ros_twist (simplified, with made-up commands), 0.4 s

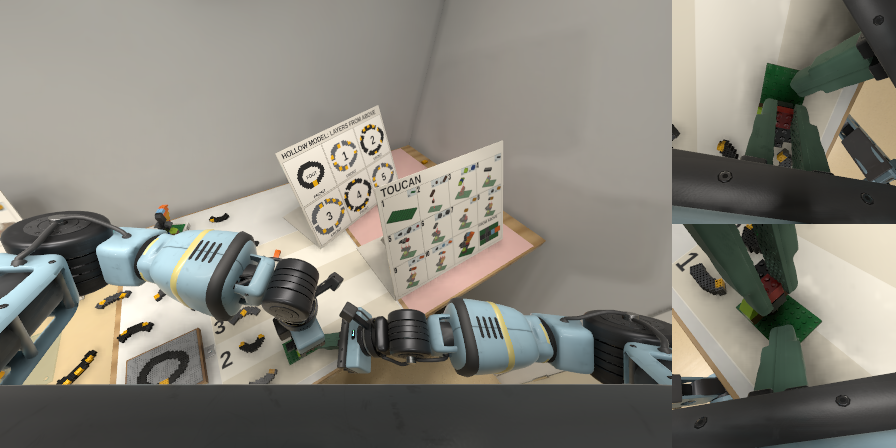R 306 36 18, 10 80 -60, 99 -12 0, 0. L 311 65 57, 0 0 -100, -88 -47 0, 15. Base. Head 0 48. Camera 149 -1 588, 67 0 -74, 0 -100 0

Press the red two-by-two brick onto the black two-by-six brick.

right_twist: {linear: {x: 0.000, y: 0.000, z: 0.000}, angular: {x: 0.00, y: 0.00, z: 0.00}}
right_gripper: {position: 0.000}
left_twist: {linear: {x: 0.003, y: 0.001, z: 0.000}, angular: {x: 0.00, y: 0.00, z: 0.00}}
left_gripper: {position: 0.000}
cmd_vel: {linear: {x: 0.000, y: 0.000}, angular: {z: 0.000}}
head: {pan: 0.00, tilt: 0.00}
